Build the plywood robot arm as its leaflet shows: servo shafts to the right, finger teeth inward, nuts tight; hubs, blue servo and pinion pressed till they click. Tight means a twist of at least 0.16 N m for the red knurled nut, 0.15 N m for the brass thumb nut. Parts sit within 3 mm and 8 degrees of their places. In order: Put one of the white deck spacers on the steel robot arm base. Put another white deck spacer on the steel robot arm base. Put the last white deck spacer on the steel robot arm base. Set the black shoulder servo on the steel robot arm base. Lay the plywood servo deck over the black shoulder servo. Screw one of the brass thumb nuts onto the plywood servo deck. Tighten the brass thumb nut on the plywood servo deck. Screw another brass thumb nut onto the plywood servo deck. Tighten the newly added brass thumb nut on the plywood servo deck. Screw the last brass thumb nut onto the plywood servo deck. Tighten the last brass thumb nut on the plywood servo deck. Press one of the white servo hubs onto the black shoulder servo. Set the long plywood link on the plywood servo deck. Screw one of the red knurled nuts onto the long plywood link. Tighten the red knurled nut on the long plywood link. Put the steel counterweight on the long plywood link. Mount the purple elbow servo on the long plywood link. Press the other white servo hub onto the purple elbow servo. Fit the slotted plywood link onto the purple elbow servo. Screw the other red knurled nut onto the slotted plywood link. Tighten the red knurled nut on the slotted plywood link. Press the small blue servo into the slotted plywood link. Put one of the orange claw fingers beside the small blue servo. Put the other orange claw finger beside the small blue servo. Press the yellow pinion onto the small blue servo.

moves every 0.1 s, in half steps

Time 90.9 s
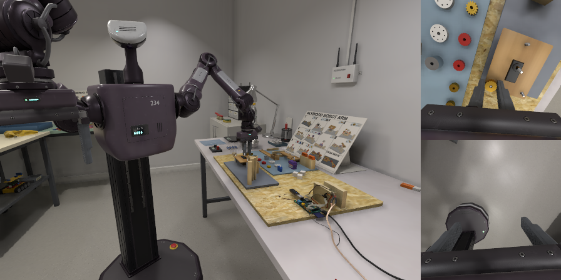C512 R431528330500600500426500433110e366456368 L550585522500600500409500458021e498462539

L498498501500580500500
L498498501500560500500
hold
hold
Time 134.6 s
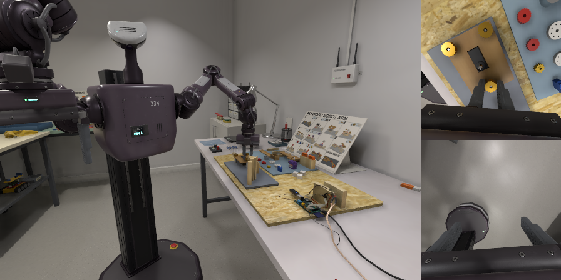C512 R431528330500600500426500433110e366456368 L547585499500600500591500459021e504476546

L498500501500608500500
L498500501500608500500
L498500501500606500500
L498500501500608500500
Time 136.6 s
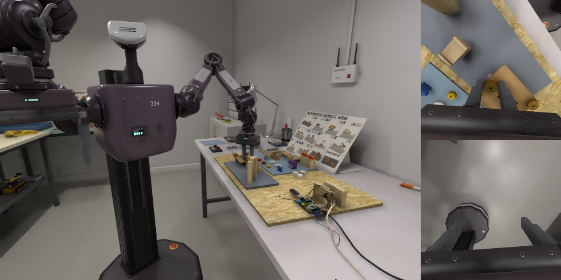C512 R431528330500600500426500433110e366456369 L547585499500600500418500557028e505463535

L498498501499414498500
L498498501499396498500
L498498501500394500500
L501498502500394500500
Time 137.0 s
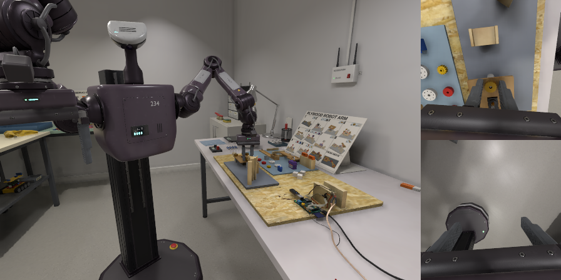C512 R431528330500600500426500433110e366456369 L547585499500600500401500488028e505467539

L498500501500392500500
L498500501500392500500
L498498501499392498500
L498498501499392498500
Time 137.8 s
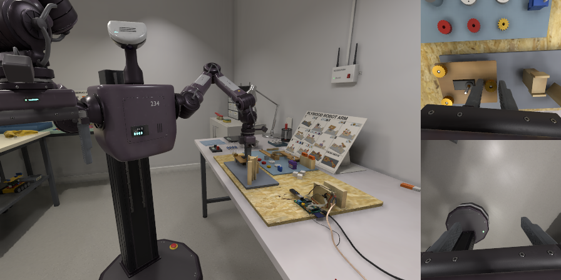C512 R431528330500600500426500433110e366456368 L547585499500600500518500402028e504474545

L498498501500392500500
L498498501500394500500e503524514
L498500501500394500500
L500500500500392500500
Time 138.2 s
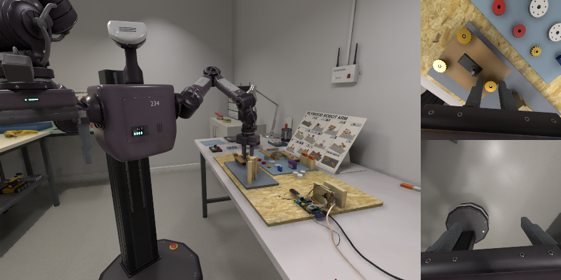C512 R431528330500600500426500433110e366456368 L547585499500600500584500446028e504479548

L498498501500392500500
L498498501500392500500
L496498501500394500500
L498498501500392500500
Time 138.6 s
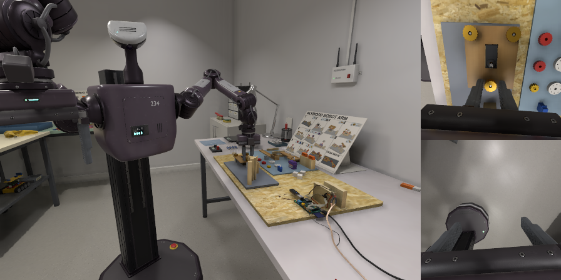C512 R431528330500600500426500433110e366456368 L547585499500600500597500525028e504481549

L498498501500392500500
L498498501500394500500
L498500501500394500500
L498500501500392500500
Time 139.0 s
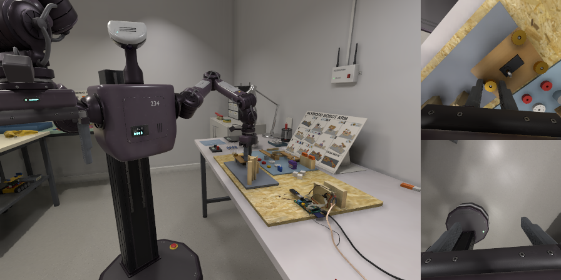C512 R431528330500600500426500433110e366456368 L547585499500600500548500588028e504484550

L498498501500400500500
L498498501499438498500
hold
L498498501500498500500
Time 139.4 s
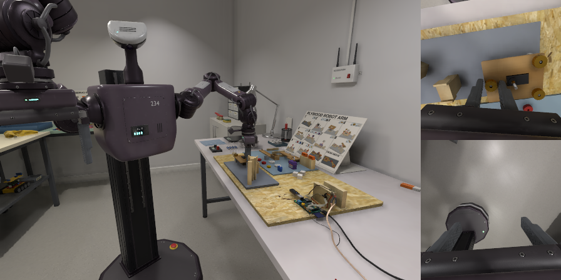C512 R431528330500600500426500433110e366456368 L547585499500600500502500600028e504485551

L498498501500500500472
hold
hold
hold
hold
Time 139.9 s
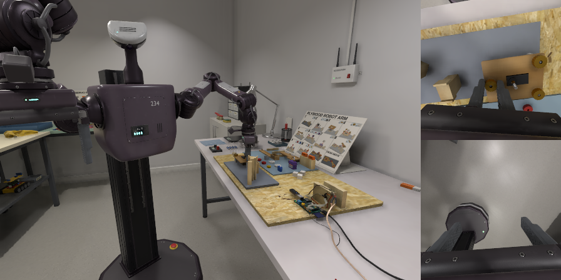C512 R431528330500600500426500433110e366456368 L547585499500600500501500600021e504485551

hold
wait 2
L498498501500546500500e504504499
L498498501500592500500
L498498501500606500500
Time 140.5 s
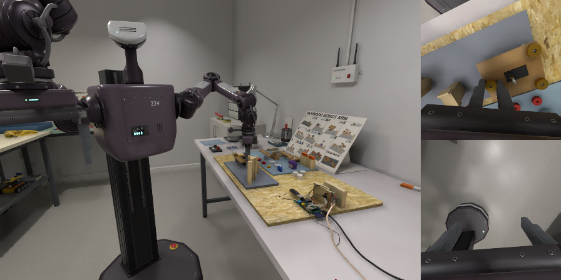C512 R431528330500600500426500433110e366456368 L547585499500600500535500594021e504485551

L498498501500606500500
L498498501500608500500
L498498501502608499500
L498498501502606499500
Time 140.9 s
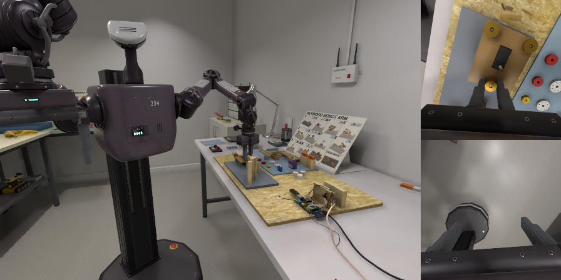C512 R431528330500600500426500433110e366456368 L547585499500600500592500539021e504482549

L498498501500608500500
L498498501500608500500e502492495
L498498501500608500500
L498498501500608500500
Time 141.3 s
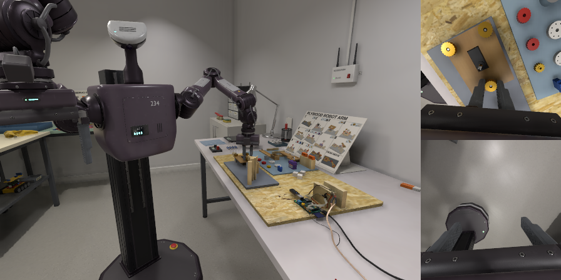C512 R431528330500600500426500433110e366456368 L547585499500600500591500459021e504479548

L498498501500608500500
L500498500500606500500
L500498500500606500500
L500498500500608500500
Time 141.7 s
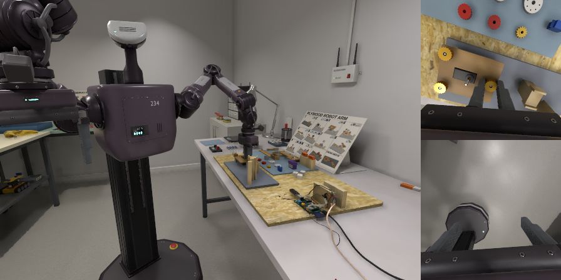C512 R431528330500600500426500433110e366456368 L547585499500600500533500406021e504475546

L500498500499608498500
L500498500499608498500
L500498500500608500500
L500498500500608500500e503490490
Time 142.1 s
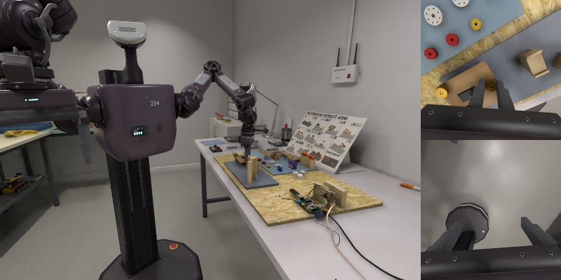C512 R431528330500600500426500433110e366456368 L547585499500600500453500412021e505471542

L500498500499606498500
L500498500499606498500
L500498500500608500500
L499498498500608500500
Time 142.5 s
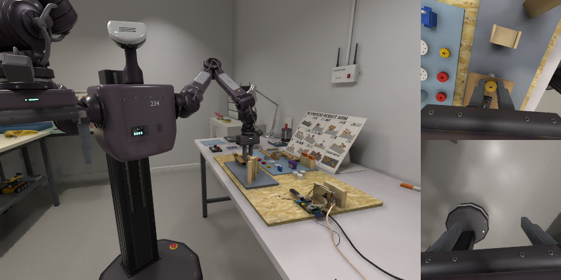C512 R431528330500600500426500433110e366456368 L547585499500600500403500474021e505468540

L499498498500608500500
L499498498500608500500
L497498499500600500510
L497498499500562500507
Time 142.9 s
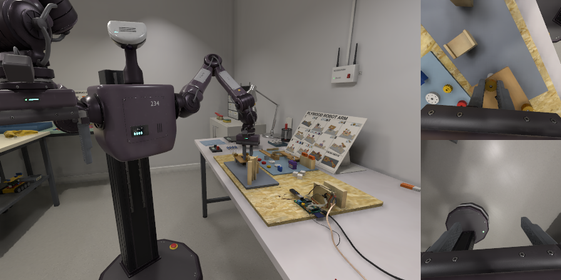C512 R431528330500600500426500433110e366456368 L547585499500600500414500551021e505464536

L497498499500522500500
hold
hold
hold
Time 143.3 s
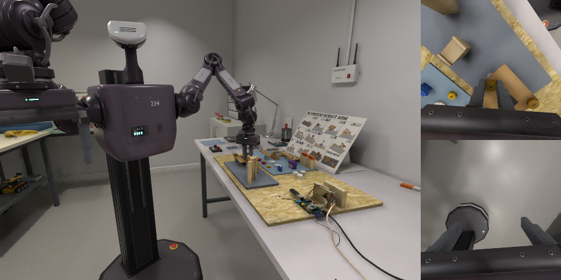C512 R431528330500600500426500433110e366456368 L547585499500600500419500559021e505463535

hold
hold
L496500501500492500500
L497500503500454500500
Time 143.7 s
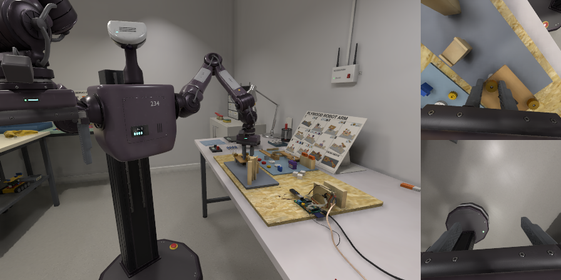C512 R431528330500600500426500433110e366456368 L547585498500600500418500557028e505463535

L499498503500414500500
L498498501500396500500
L498500501499392498500
L498498501499392498500
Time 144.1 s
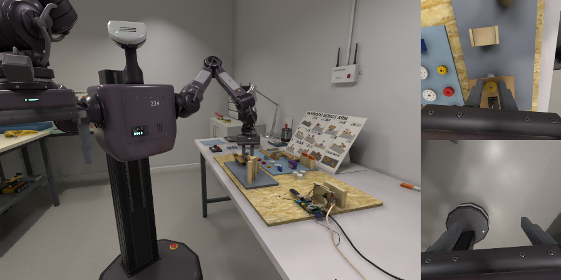C512 R431528330500600500426500433110e366456368 L547585499500600500401500488028e505467539

L498498501500392500500
L498498501500392500500
L498500501500394500500
L498500501500394500500
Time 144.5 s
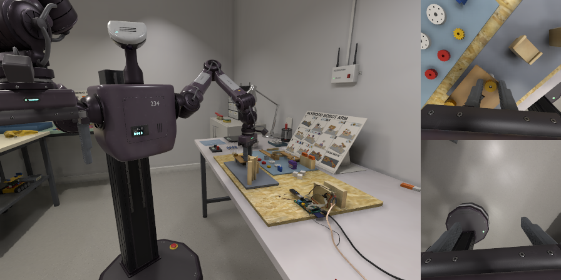C512 R431528330500600500426500433110e366456368 L547585499500600500441500419028e505471542

L499498503499392498500
L498498501499392498500
L498498501500394500500
L500498500500394500500
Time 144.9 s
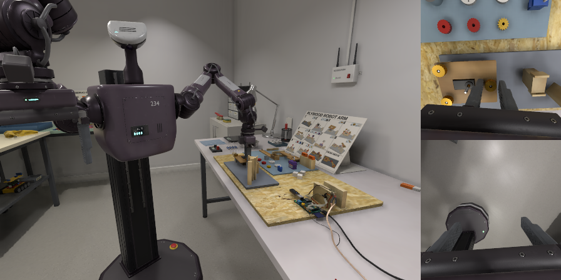C512 R431528330500600500426500433110e366456368 L547585499500600500518500402028e504474545

L498500501500392500500
L498500501500392500500
L498498501500392500500e502522512
L498498501500394500500
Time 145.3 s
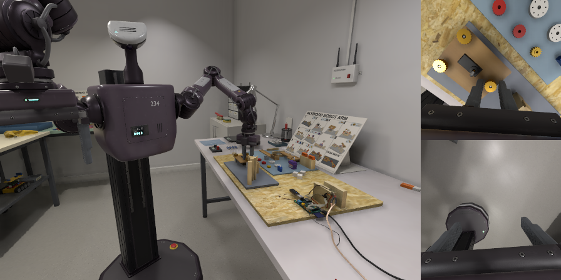C512 R431528330500600500426500433110e366456368 L547585499500600500585500447028e504478547

L498498501500394500500
L498498501500392500500
L498500501500392500500
L498500501500394500500
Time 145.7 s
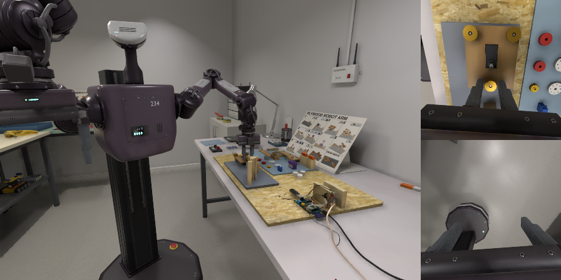C512 R431528330500600500426500433110e366456369 L547585499500600500597500525028e504481549

L498498501500394500500
L498498501500392500500
L496498501500392500500
L498498501500392500500
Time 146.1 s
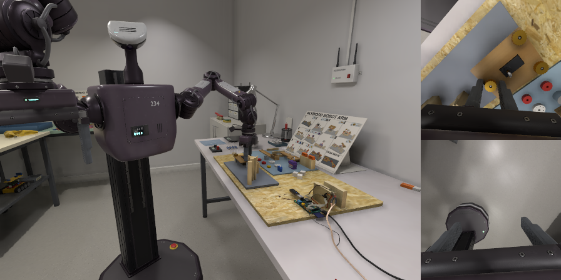C512 R431528330500600500426500433110e366456369 L547585499500600500548500588028e504484550

L498500501500400500500e503518508
L498500501499438498500
hold
L498498501500498500500
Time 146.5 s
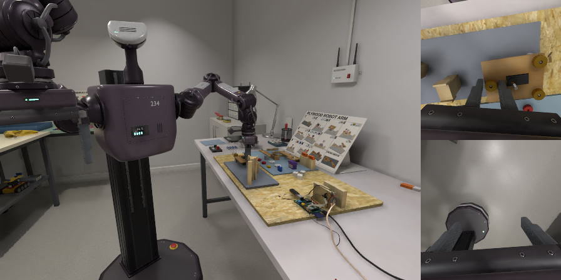C512 R431528330500600500426500433110e366456369 L547585499500600500502500600028e504486551

L498498501500500500472
hold
hold
hold
hold
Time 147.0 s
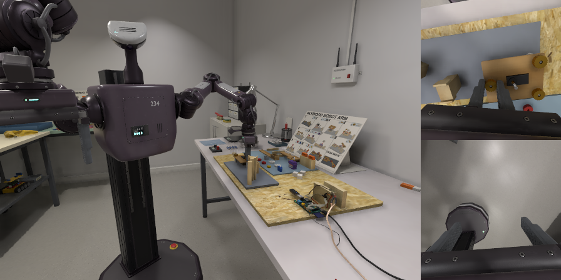C512 R431528330500600500426500433110e366456369 L547585499500600500502500600021e504486551

hold
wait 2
L498498501500546500500
L498498501500592500500
L498498501500606500500
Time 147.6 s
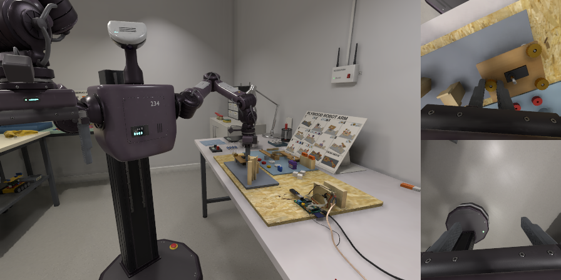C512 R431528330500600500426500433110e366456368 L547585499500600500535500594021e504485551

L498498501500606500500
L498498501500608500500
L498498501502608499500e504494494
L498498501502606499500
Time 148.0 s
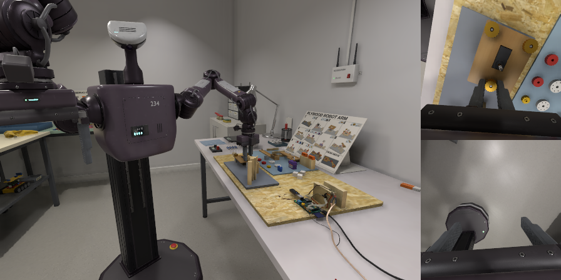C512 R431528330500600500426500433110e366456369 L547585499500600500592500539021e504482549

L498498501500608500500
L498498501500608500500
L498498501500606500500
L498498501500606500500
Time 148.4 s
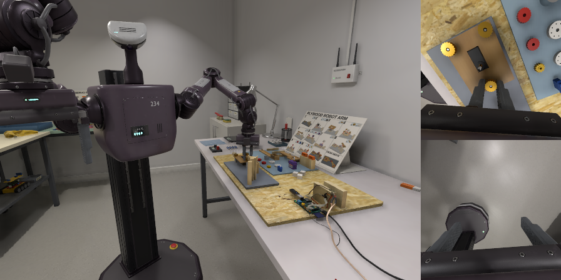C512 R431528330500600500426500433110e366456369 L547585499500600500591500459021e504479548

L498498501500608500500
L500498500502608499500
L500498500502608499500
L500498500500608500500e502490495
